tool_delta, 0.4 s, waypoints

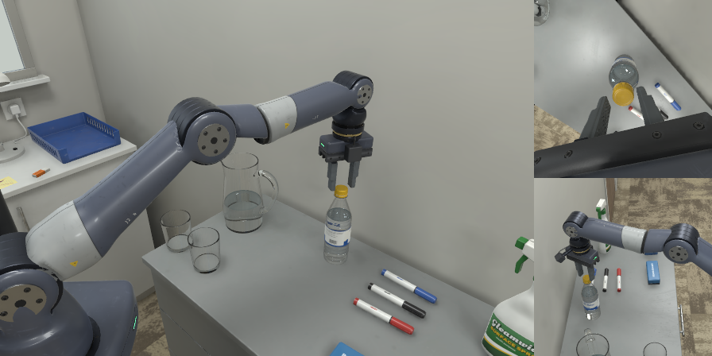R 166 475 791, -2 100 -1, 96 2 29, 41. Camera 704, -1 50 87, 100 2 0

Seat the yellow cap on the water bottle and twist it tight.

R499500498500500500500
